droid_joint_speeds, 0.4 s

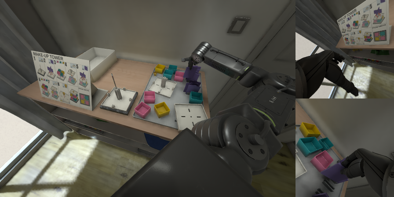R joints 110 102 -107 101 47 -68 52, 408 -647 154, 1 -19 -98, 66 -73 15, 0, tips 10 34 104, 20 43 105, 6 45 105, -8 34 52, -17 33 47. L joints -25 127 30 118 88 -50 57, 503 263 248, 0 0 -100, -100 0 0, 81, tips 13 10 103, 18 -89 104, 3 -90 105, -11 -90 102, -24 -88 86. Torso joints 699. Base. Head -38 49. Camera 114 -49 527, 52 -40 -75, -61 -79 0

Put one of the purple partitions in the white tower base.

[-0.02, -0.16, 0.17, 0.32, 0.30, 0.05, -0.29, 1.00, 0.000, 0.000, 0.000, 0.000, 0.000, 0.000, 0.001, -0.003, -0.003, 0.000, 0.000, -0.004, 0.000, 0.000, -0.004, 0.00, 0.00, 0.00, 0.00, 0.00, 0.00, 0.00, 0.00, 0.000, 0.000, 0.000, 0.000, 0.000, 0.000, 0.000, 0.000, 0.000, 0.000, 0.000, 0.000, 0.000, 0.000, 0.000, 0.000, 0.000, 0.000, 0.000, 0.00, 0.00]
